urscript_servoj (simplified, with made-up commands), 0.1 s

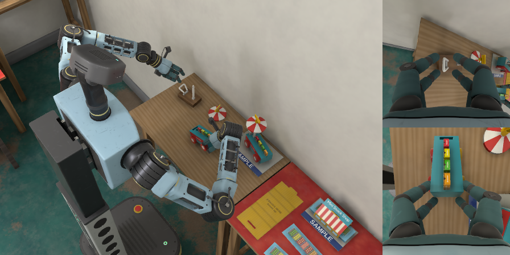R joints 33 41 -46 103 70 -78 44, 447 -107 76, 1 45 -89, 100 -3 0, 49, tips 19 -31 130, 19 34 131, -19 27 131, -19 -25 131. L joints 75 70 -100 103 76 -28 144, 547 262 102, 53 -36 -77, 13 -86 50, 24, tips 19 20 131, 19 -20 131, -19 -20 131, -19 20 131. Torso joints 719. Base. Camera -230 -840 1578, 35 46 -81, 78 -63 -2
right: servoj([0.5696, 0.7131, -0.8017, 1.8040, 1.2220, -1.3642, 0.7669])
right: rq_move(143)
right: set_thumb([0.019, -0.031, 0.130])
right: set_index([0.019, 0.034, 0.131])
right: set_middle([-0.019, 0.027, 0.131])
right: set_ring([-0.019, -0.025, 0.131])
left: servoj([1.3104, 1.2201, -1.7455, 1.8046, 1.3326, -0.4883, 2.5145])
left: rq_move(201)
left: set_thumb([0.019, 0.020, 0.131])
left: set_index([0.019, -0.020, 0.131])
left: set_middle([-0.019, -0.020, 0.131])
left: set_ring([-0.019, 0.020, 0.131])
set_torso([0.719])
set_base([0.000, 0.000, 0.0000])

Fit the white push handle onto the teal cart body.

right: servoj([0.5840, 0.7058, -0.8101, 1.8077, 1.2097, -1.3836, 0.7868])
right: rq_move(178)
right: set_thumb([0.019, 0.000, 0.120])
right: set_index([0.019, -0.014, 0.109])
right: set_middle([-0.019, -0.014, 0.109])
right: set_ring([-0.019, 0.013, 0.109])
left: set_index([0.019, -0.020, 0.132])
set_base([0.000, 0.000, -0.0002])
